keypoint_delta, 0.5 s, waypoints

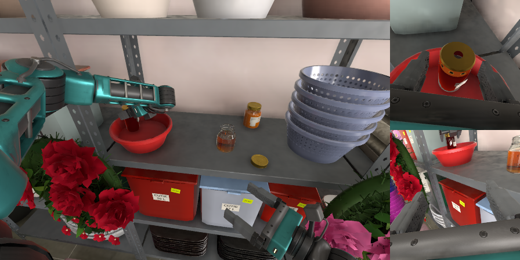R 117 395 263, -71 1 70, 70 -1 71, 94. L -246 321 602, -74 48 47, 54 0 84, 79. Camera 1354, 0 56 83, 100 0 0

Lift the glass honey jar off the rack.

R500500500 L566470430573541505526524547
